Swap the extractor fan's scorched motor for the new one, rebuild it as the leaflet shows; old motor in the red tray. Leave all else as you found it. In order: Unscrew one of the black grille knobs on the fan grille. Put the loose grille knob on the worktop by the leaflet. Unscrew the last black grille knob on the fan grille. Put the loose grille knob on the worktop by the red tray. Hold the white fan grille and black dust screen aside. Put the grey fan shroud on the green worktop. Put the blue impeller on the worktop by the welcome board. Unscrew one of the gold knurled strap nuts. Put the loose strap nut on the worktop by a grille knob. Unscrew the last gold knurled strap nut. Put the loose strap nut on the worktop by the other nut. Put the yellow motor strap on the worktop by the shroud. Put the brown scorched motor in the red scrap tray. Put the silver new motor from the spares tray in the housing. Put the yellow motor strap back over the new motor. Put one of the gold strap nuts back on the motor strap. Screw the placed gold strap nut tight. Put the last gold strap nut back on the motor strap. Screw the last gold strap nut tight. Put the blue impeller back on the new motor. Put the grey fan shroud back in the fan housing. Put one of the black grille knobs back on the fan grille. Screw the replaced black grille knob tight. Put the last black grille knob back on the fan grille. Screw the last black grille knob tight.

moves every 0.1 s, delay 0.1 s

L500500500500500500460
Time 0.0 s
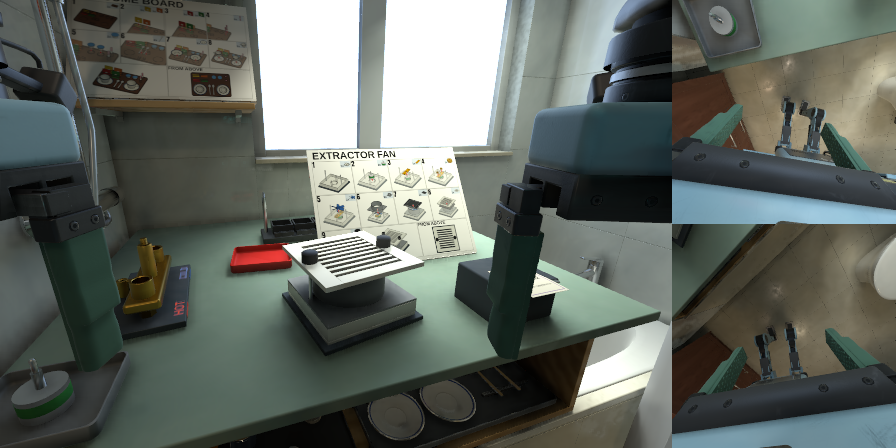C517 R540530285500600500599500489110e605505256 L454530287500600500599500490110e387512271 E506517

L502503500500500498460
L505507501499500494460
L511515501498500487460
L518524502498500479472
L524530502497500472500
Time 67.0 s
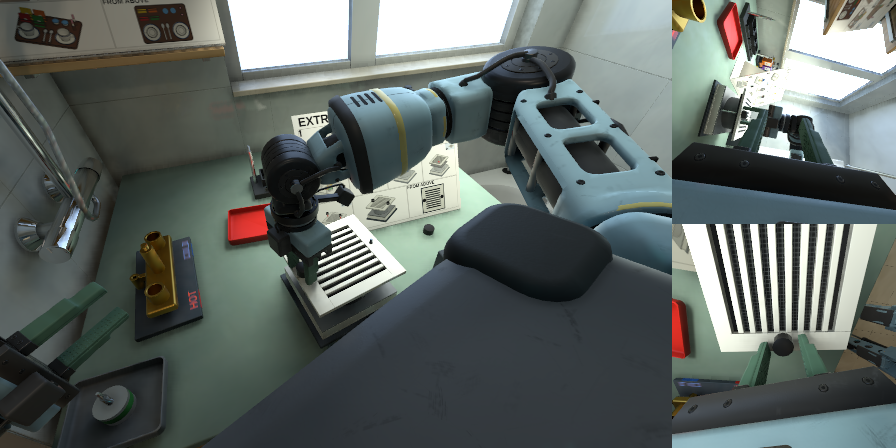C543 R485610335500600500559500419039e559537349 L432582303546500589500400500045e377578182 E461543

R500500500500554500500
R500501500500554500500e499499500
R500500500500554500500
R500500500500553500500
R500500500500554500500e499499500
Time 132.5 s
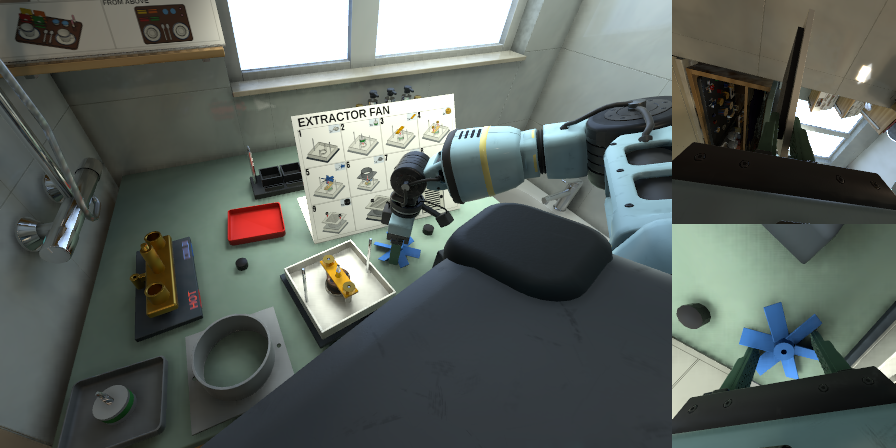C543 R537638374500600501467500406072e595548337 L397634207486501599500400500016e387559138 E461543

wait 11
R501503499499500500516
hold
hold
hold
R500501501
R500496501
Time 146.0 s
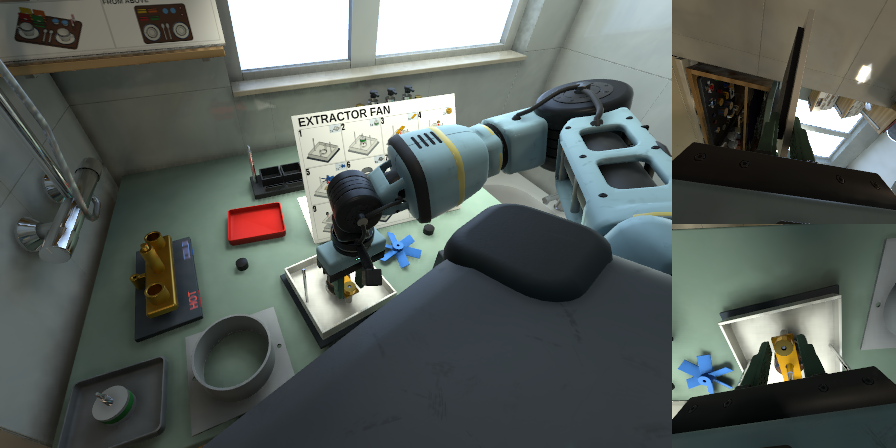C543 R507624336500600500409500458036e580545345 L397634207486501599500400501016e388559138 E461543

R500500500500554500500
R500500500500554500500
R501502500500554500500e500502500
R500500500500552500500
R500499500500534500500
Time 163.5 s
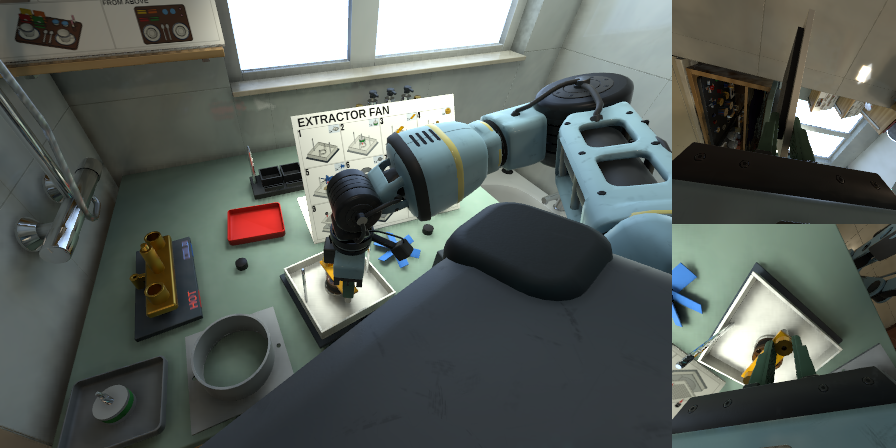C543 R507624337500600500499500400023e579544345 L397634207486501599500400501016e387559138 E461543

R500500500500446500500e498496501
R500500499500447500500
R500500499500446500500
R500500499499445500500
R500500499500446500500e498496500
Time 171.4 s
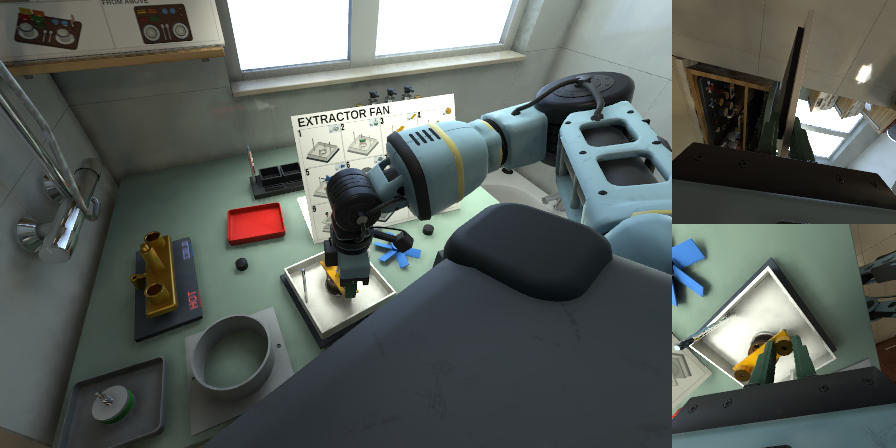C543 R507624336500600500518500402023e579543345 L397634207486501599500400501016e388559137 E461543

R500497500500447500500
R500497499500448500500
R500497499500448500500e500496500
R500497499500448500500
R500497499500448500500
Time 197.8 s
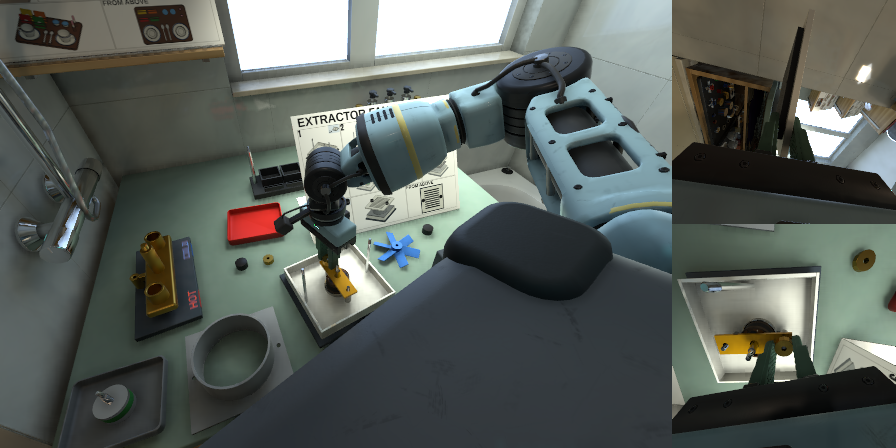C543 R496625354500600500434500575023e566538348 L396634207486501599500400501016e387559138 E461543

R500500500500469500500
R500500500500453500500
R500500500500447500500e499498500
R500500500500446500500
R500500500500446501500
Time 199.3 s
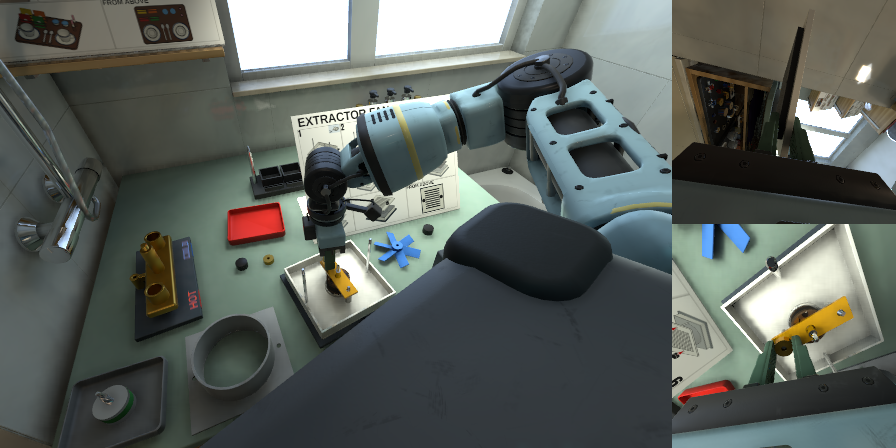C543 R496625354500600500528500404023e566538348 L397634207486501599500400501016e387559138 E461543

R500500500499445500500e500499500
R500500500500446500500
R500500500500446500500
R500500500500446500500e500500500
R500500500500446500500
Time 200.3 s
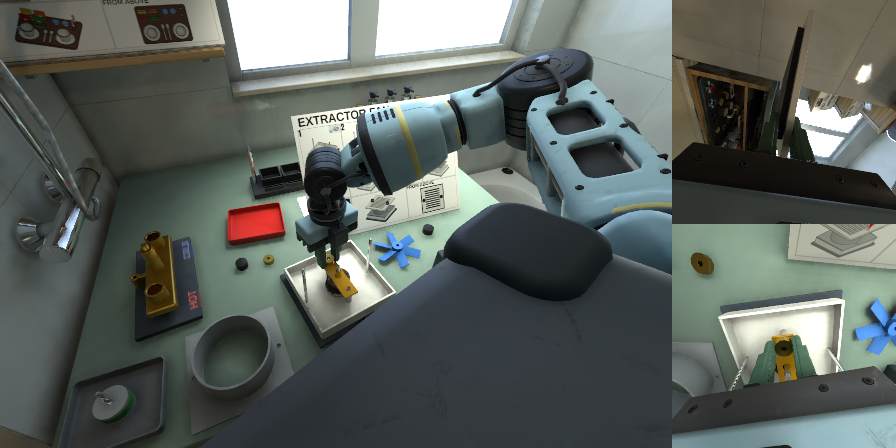C543 R496625354500600500574500567023e566538348 L397634207486501599500400501016e387559138 E461543

R500500500500455500500
R500501500500477500500
hold
hold
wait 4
R500501500500500500513
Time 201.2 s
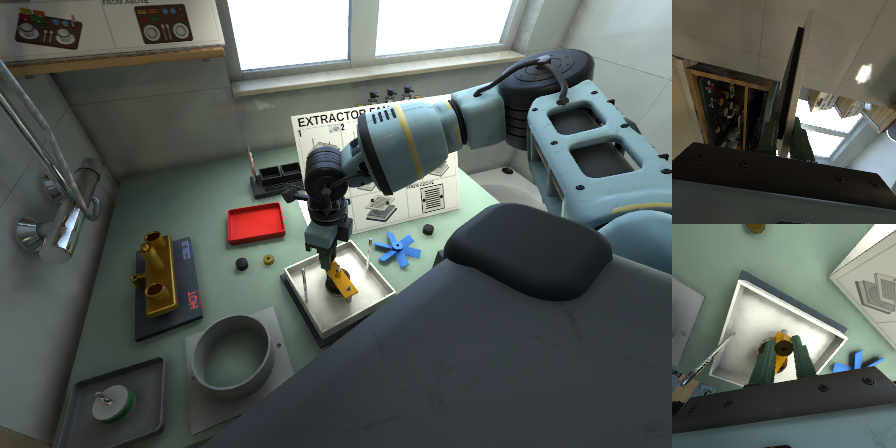C543 R496625354500600500532500595023e567538348 L397634207486501599500400501016e387559138 E461543

hold
hold
hold
hold
R500498500500506500500
R500497500500514500500
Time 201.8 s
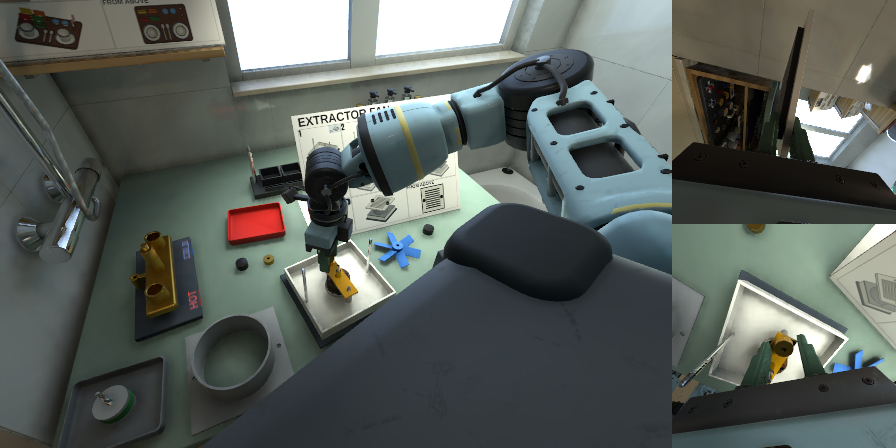C543 R496625354500600500532500595036e567539348 L397634207486501599500400500016e387559138 E461543

R500498500500528500500
R500499500500543500500e499498500
R500500500500550500500
R500500500500552500500
R500501500500553500500e500499500
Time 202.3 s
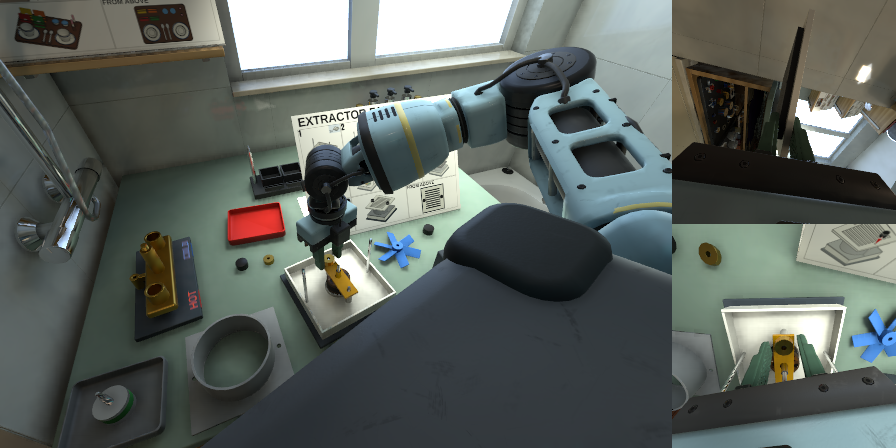C543 R496624354500600500580500560036e567538348 L397634207486501599500400501016e387559138 E461543

R500500500500553500500
R500499500500552500500
R501500500500552500500e500499500
R500500500500553500500
R499500500500553500500
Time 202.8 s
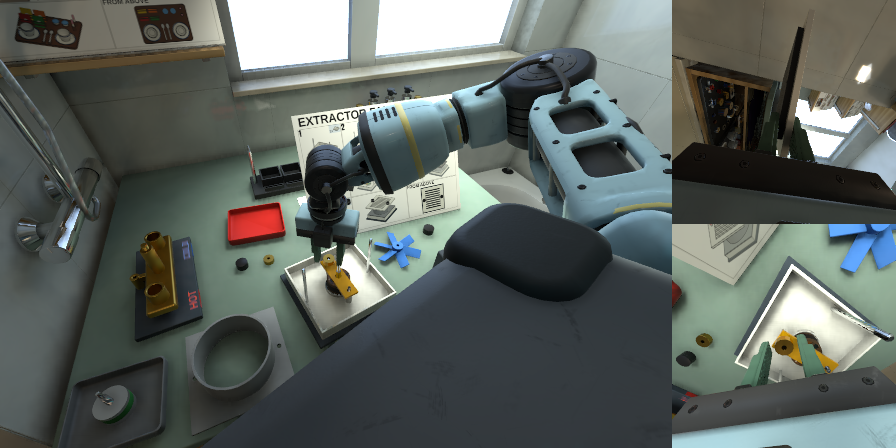C543 R497624354500600500595500468036e567538348 L397634207486501599500400501016e387559138 E461543

R500500500500553500500e499499500
R501500500500552500500
R500500500500552500500
R500501500500553500500e499499500
R500500500500553500500
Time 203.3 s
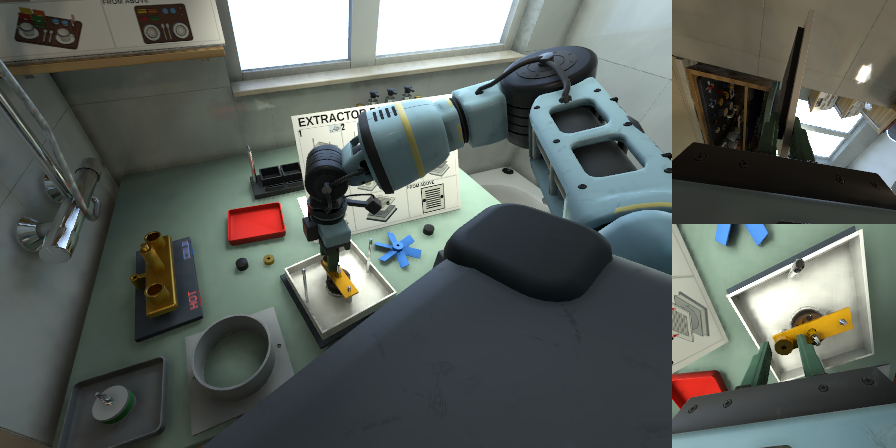C543 R497624354500600500526500403036e567538348 L397634207486501599500400500016e387559138 E461543

R500499500500552500500
R500500500500552500500
R500501500500552500500e499498500
R500500500500553500500
R500500500500552500500
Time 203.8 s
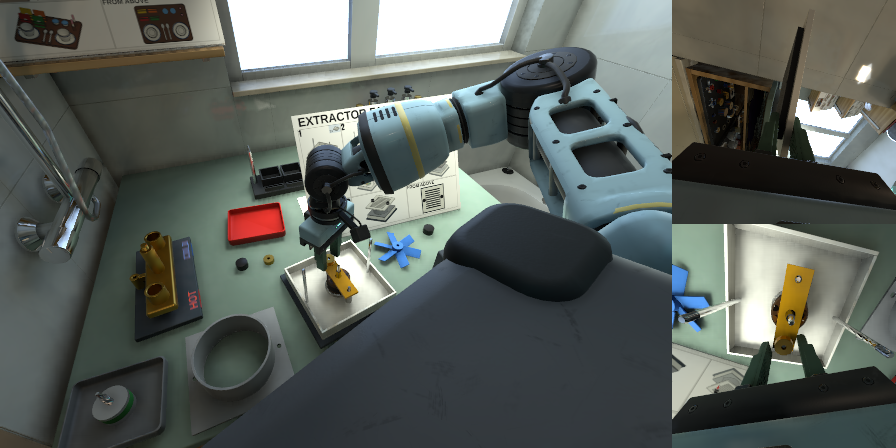C543 R496624354500600500434500425036e567538348 L397634207486501599500400501016e387559138 E461543

R500500500500553499500e499499500
R500500500500553499500
R500500500500553500500
R501501500500552500500e500499500
R500500500500552500500
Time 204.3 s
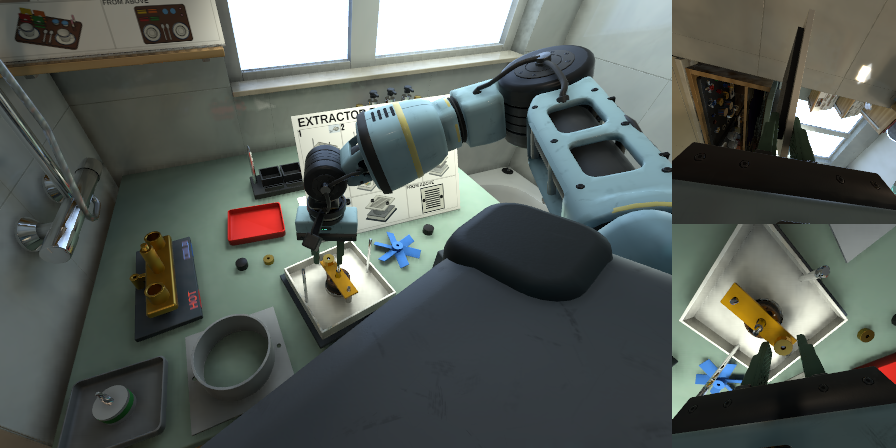C543 R496624354500600500401500513036e567538348 L397634207486501599500400501016e387559138 E461543

R500499500500552500500
R500500500500538500500
R500500500500516500500
hold
R500500500500500500464
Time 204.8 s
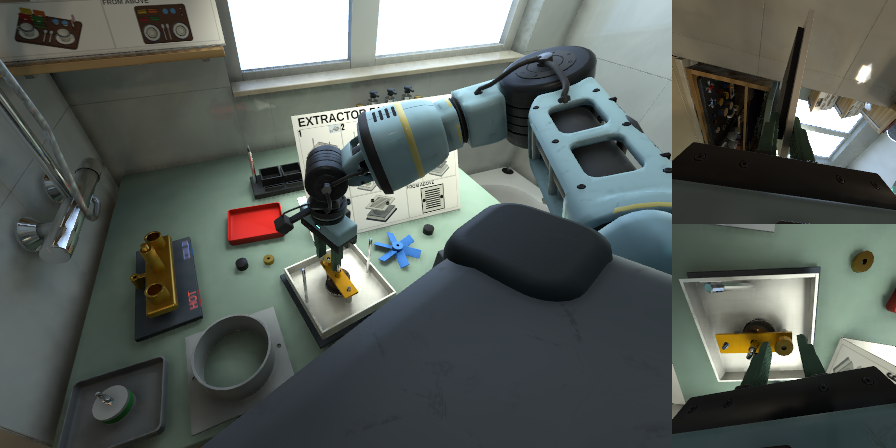C543 R496624354500600500434500575036e567538348 L397634207486501599500400501016e387559138 E461543

hold
hold
hold
R500500500500499500500
R500500500500484500500e498497500
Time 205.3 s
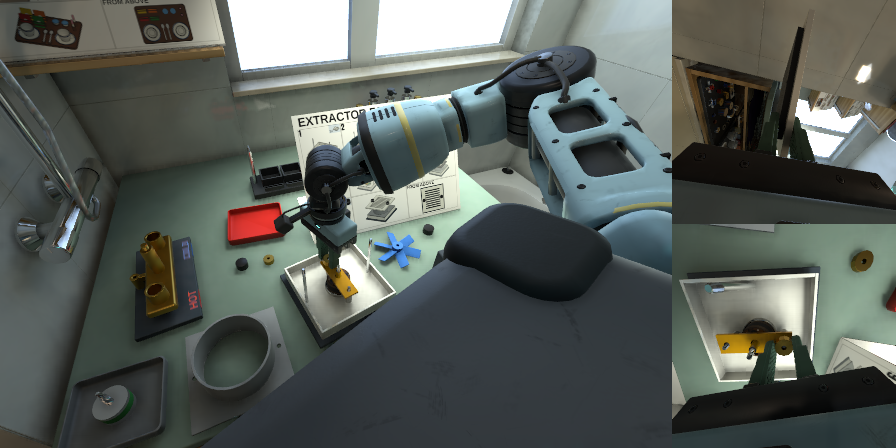C543 R496624354500600500434500575023e567538348 L397634207486501599500400501016e387559138 E461543

R500500500500462500500
R500500500500450500500
R500500501500447500500e500500500
R500500501500446500500
R500500501500446500500
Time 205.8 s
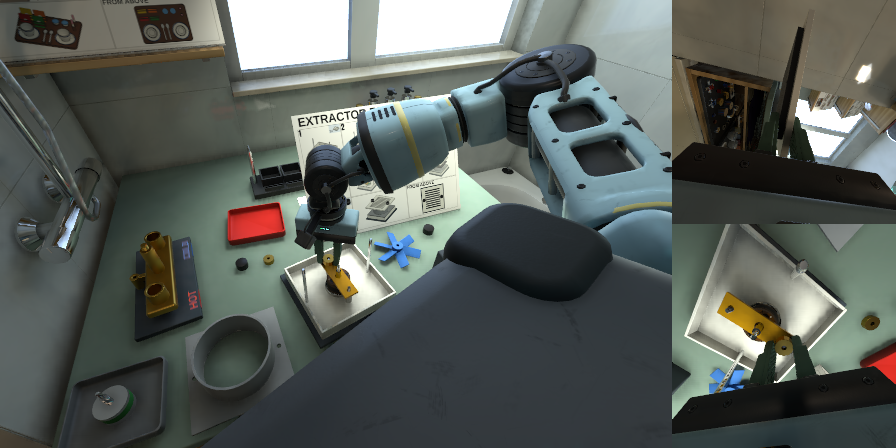C543 R496624354500600500400500509023e566537348 L397634207486501599500400500016e387559138 E461543

R500500501500446500500e500500500
R500500500500446500500
R500500500500446500500
R500500500500445501500e500499500
R500500500500445501500
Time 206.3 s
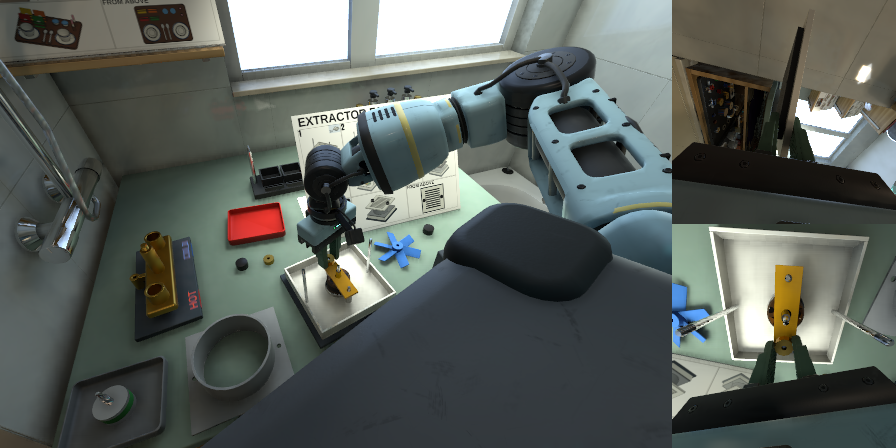C543 R497624354500600500439500421023e567538348 L397634207486501599500400501016e387559138 E461543

R500500500500445500500
R500500500499446500500
R499500500499446500500e499499500
R499500500500446500500
R500501500500446500500
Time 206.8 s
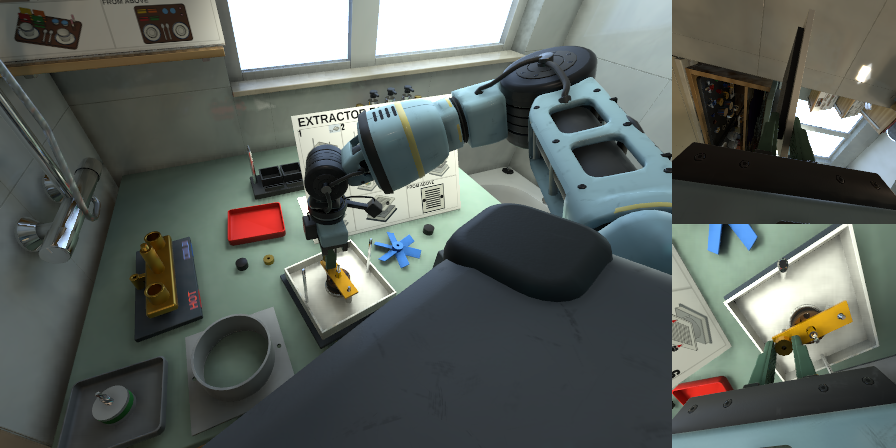C543 R497624354500600500535500406023e567538348 L397634207486500599500400500016e387559138 E461543

R500501500500446500500e500500500
R500501500500445500500
R500501500499445500500
R500501500499446500500e500500500
R500501500500446500500
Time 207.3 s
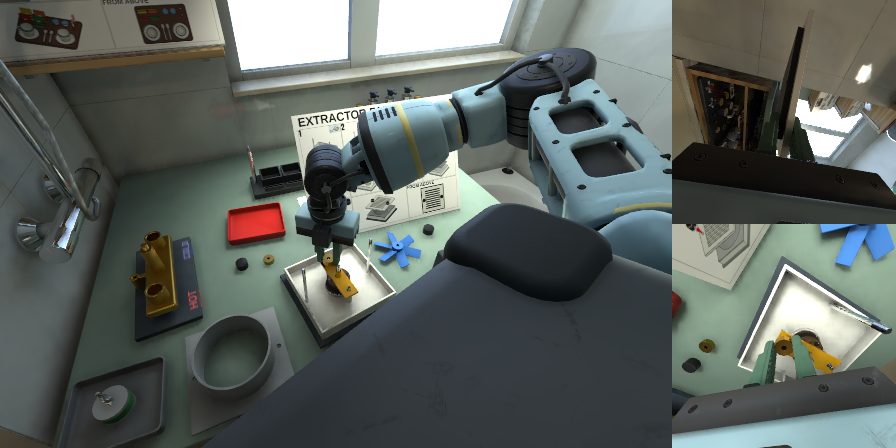C543 R496624354500600500598500479023e567538348 L397634207486501599500400501016e387559138 E461543

R500501500500446500500
R500501500500445500500e500500500
R500501500500445500500
R500501500500446500500
R500501500500447500500e500500500
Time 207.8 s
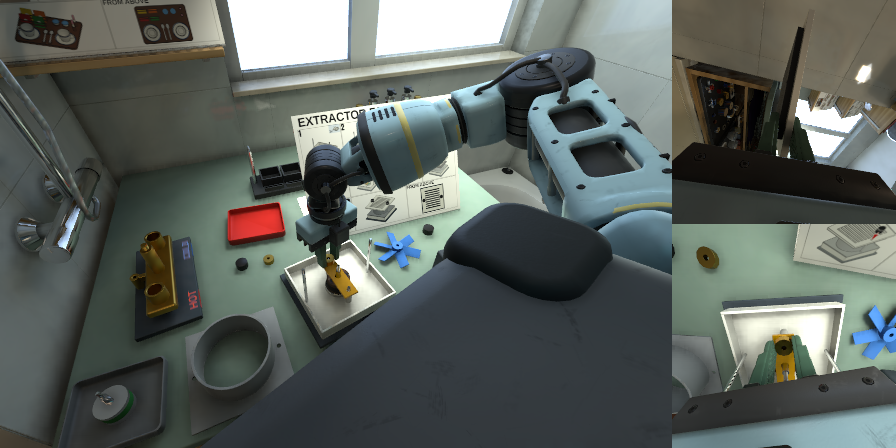C543 R496624354500600500570500572023e567538348 L397634207486501599500400501016e387559138 E461543

R500501500500462500500
R500501500499483500500
hold
hold
hold
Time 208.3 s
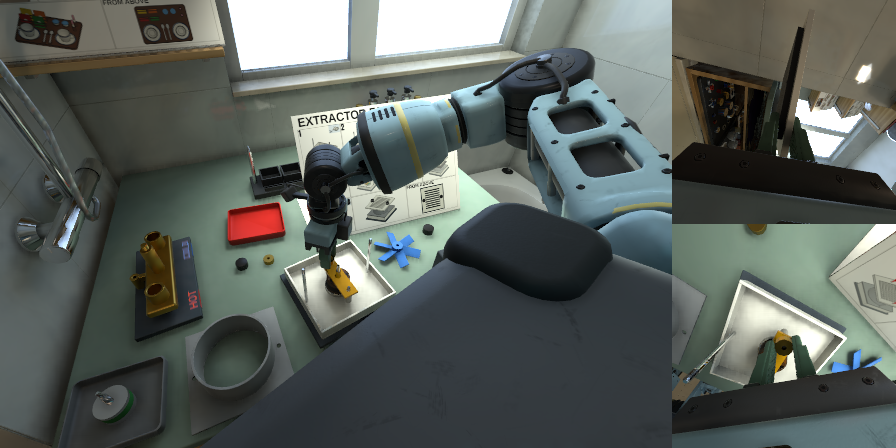C543 R496624354500600500531500595023e567538348 L397634207486501599500400501016e387559138 E461543

hold
hold
hold
R500501500500501500513
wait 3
R500500500500502500500
R500500500500518500500
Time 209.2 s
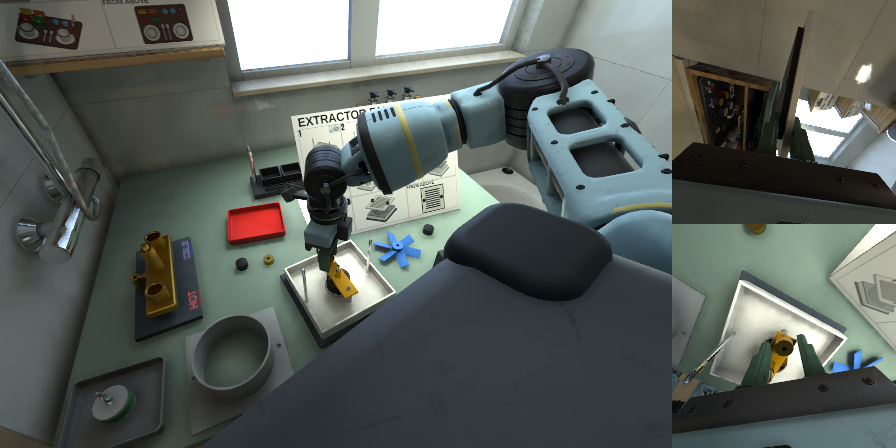C543 R496624354500600500532500595036e567538348 L397634207486501599500400501016e387559138 E461543

R500500500500539500500
R500500500500551500500e500498500
R501500500500554500500
R500499500500554500500
R500500500500554500500e500499500
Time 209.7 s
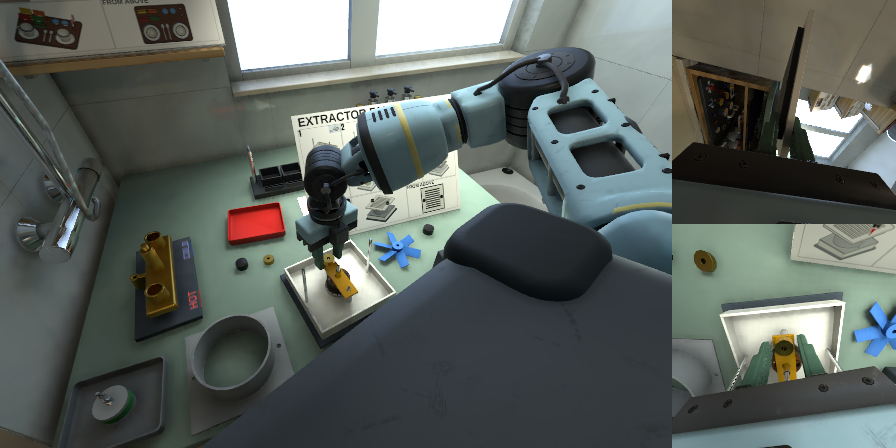C543 R496624354500600500585500553036e567538348 L397634207486501599500400501016e387559138 E461543

R500500500500554500500
R500500500500554500500
R500500500500554500500e499499500
R500500500500555500500
R500500500500554500500
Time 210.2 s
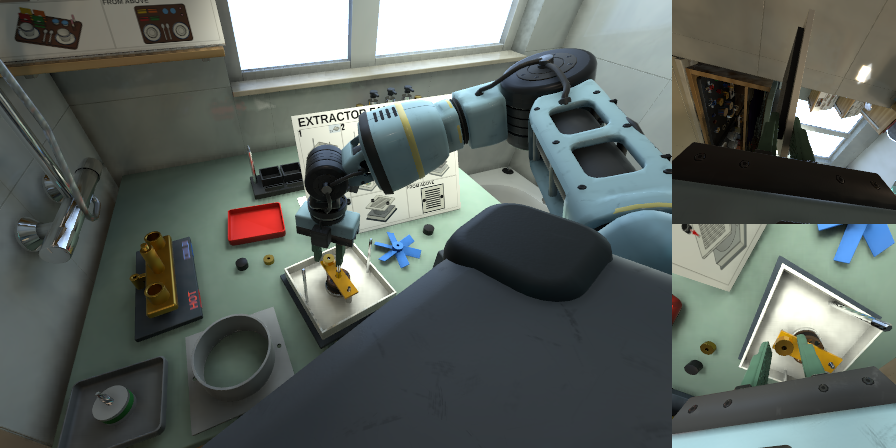C543 R497624354500600500590500457036e567538348 L397634207486501599500400501016e387559138 E461543

R501501500500554500500e499499500
R500500500500554500500
R499500500500554500500
R500500500500554499500
R500500500500554500500e499498500
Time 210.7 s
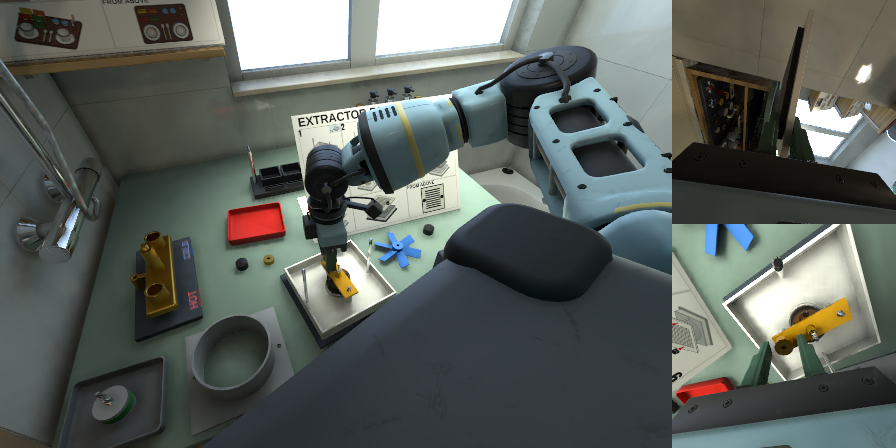C543 R496624354500600500512500401036e567538348 L397634207486501599500400500016e387559138 E461543

R500500500500554500500
R500500500500555500500
R500500500500554500500e499499500
R501500500500554500500
R500500500500554500500
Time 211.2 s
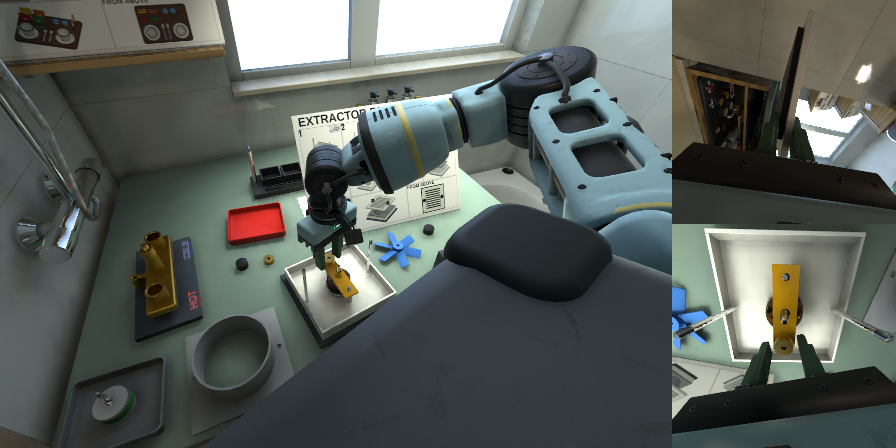C543 R496624354500600500422500437036e567537348 L397634207486501599500400501016e387559138 E461543

R500500500500554499500e499499500
R500500500500554499500
R500500500500554500500
R500501500500554500500e500498500
R500500500500553500500
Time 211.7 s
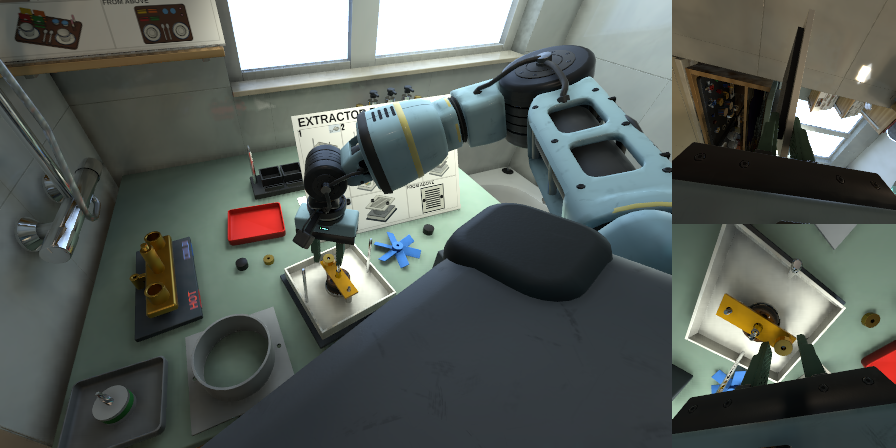C543 R496624354500600500405500531036e567538348 L397634207486501599500400501016e387559138 E461543

R500499500500537500500
hold
R500500500500503500500
R500500500500500500464
hold
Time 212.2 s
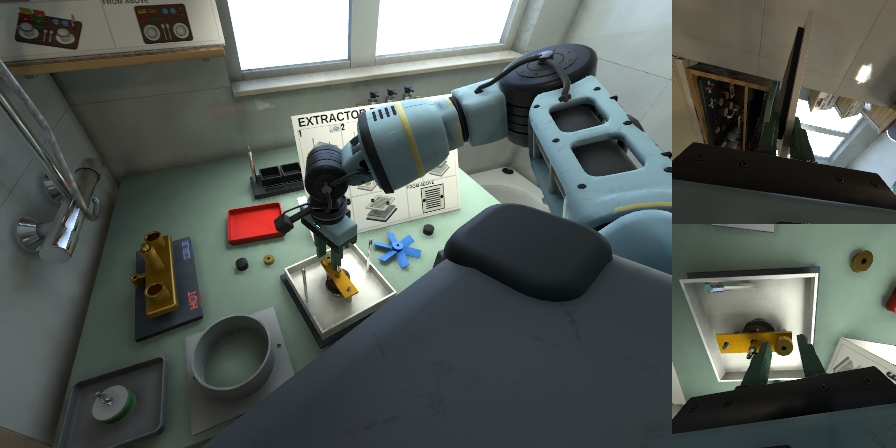C543 R496624354500600500434500575036e567537348 L397634207486501599500400501016e387559138 E461543

hold
hold
hold
R500499500500493500500
R500497500500484500500
R500496500500470500500
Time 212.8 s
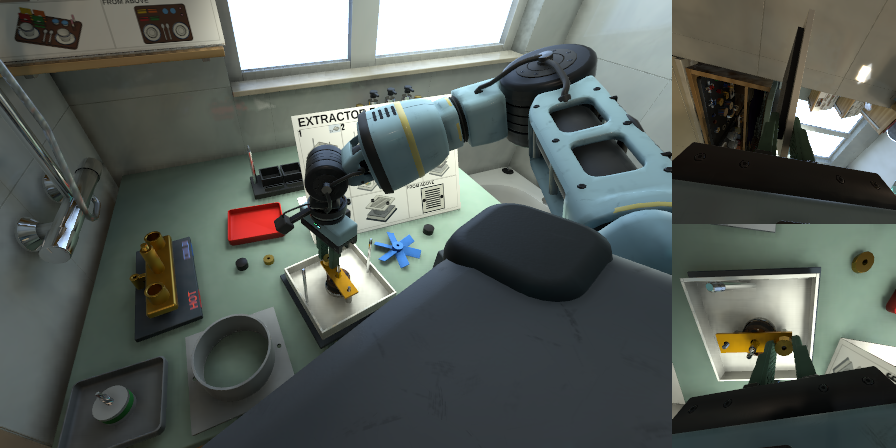C543 R497624354500600500431500573023e567537348 L397634207486501599500400501016e387559138 E461543

R500496500500457500500e500497499
R500496500500450500500e499496499
R500496500500448500500e500497500
R500496500500447500500e501499500
R500496500500447501500e501499500
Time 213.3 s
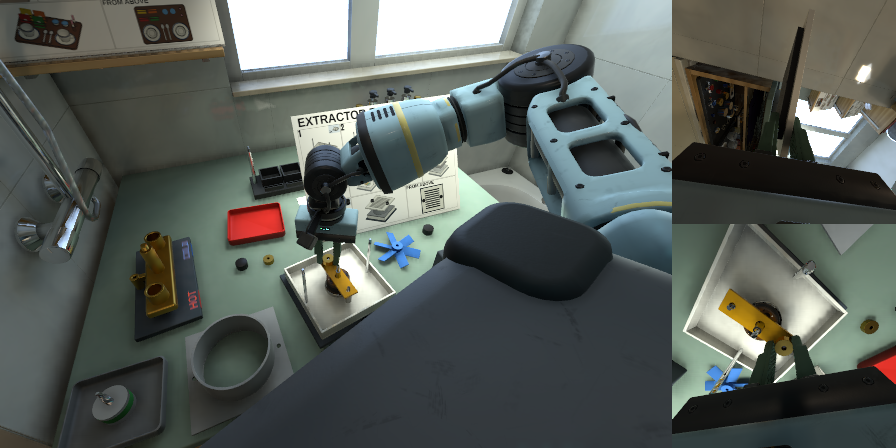C543 R496624354500600500400500504023e566537348 L397634207486501599500400501016e387559138 E461543

R500496500500447501500
R500496500500447500500
R500497500500448500500
R500497500500448500500e500498499
R500497500500448501500
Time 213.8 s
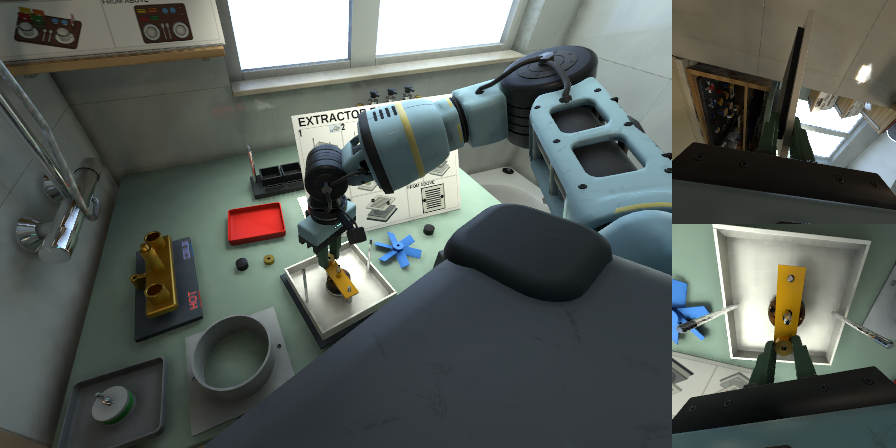C543 R497624353500600500441500419023e567538347 L397634207486501599500400500016e388559137 E461543

R500497500500447501500
R500497500500447500500e500498500
R500497500500447500500
R500497500500447500500
R500497500500447500500
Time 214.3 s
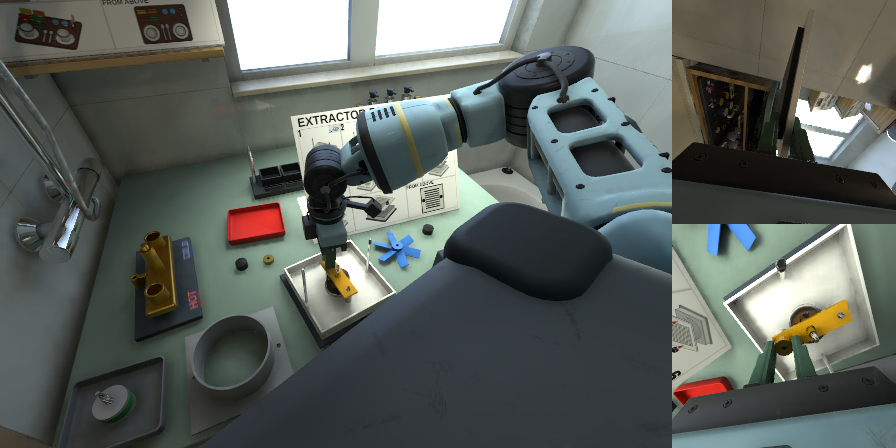C543 R496624354500600500534500406023e567538348 L397634207486501599500400501016e387559138 E461543

R500497500500447500500e500498500
R500497500500447500500
R500497500500447500500
R500497500500448501500e501498500
R500497500500448500500
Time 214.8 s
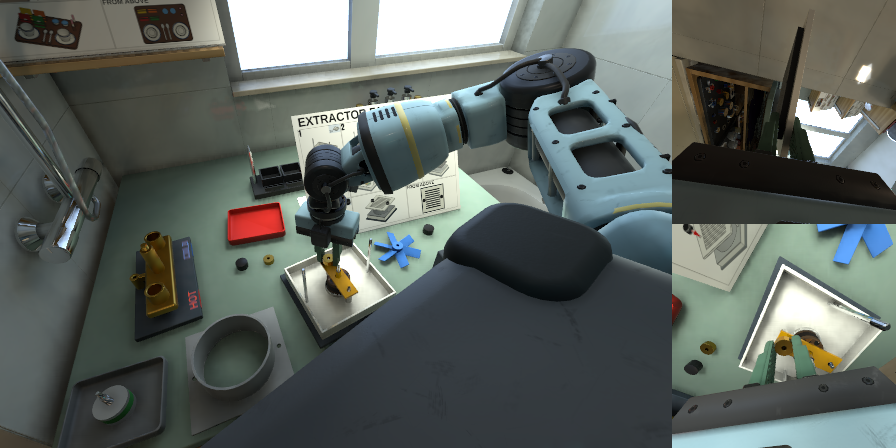C543 R496624354500600500597500476023e567538348 L397634207486501599500400501016e387559138 E461543

R500497500500448500500
R500497500500447500500
R500497500500447500500e500498499
R500501500500447500500
R500501500500449500500
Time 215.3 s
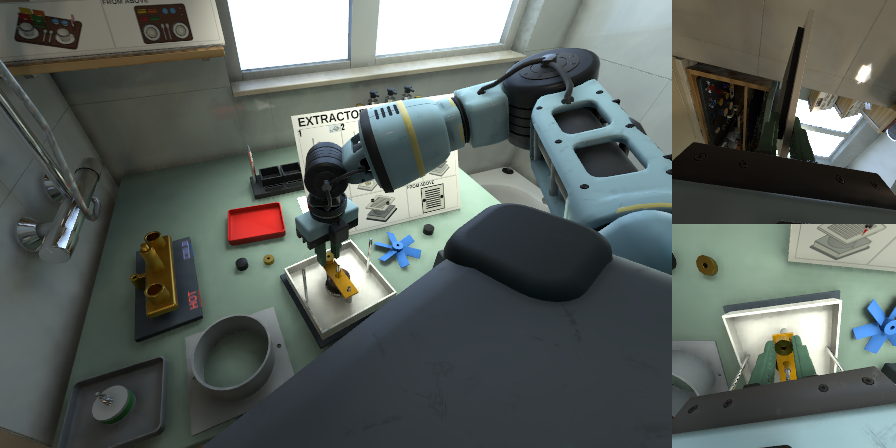C543 R496623354500600500575500567023e567538348 L397634207486500599500400500016e387559138 E461543

R501502499500465499500
R501501500500486500500
hold
hold
R500500500500500500500
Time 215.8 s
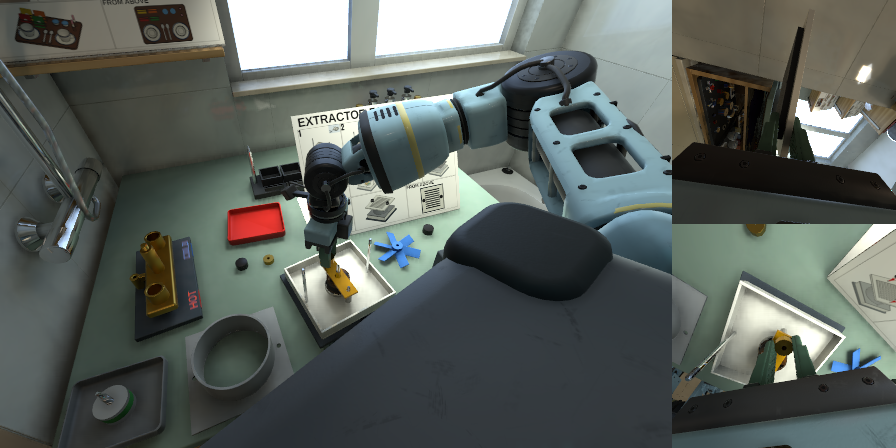C543 R496623354500600500532500595023e567539348 L397634207486501599500400501016e387559138 E461543

hold
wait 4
R500493500
R498486501500501500500
R491479506500507500500e493488500
R482478513500513500500
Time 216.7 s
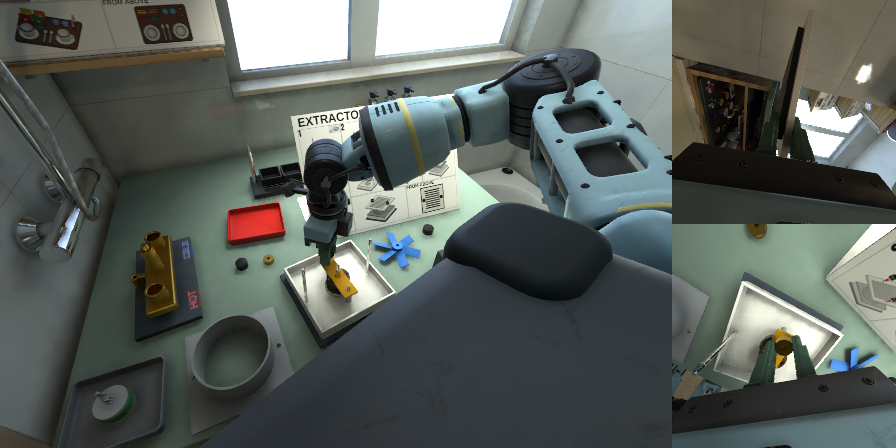C543 R496620354499600500533500594023e568538348 L397634207486501599500400501016e387559138 E461543

R469485522500517500500
R461498528500518500500
R462515527500519499500
R468529523500520500500
R481540514501519501500e470520500
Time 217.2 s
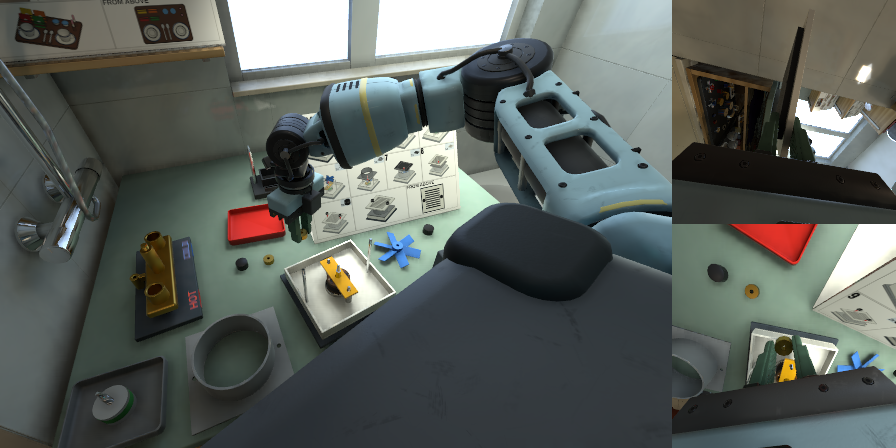C543 R480617365500600499559500581023e551537349 L397634207486501599500400501016e387559138 E461543

R493543506501515501500e482519500
R499536501501508500500
R501527500
R500515501
R500512499
